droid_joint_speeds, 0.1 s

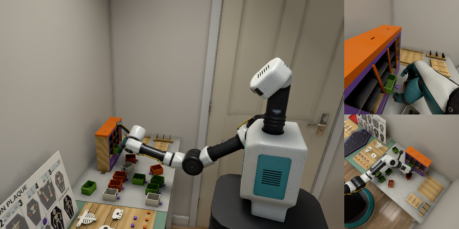R joints 49 -3 55 -39 -69 98, 715 -287 104, 53 8 -84, 15 -99 0, 34, tips 15 13 124, 15 80 125, 6 44 74, -10 41 64, -22 40 58. Torso joints 315. Base. Camera 134 800 831, 25 -89 -39, -96 -29 5

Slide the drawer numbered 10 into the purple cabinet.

[0.10, 0.13, -0.31, -0.02, 0.10, 0.21, 0.65, 0.000, 0.000, 0.000, 0.000, 0.000, 0.000, 0.000, 0.000, 0.000, 0.000, 0.000, 0.000, -0.001, -0.002, 0.011, 0.000, 0.000, 0.000, 0.00]
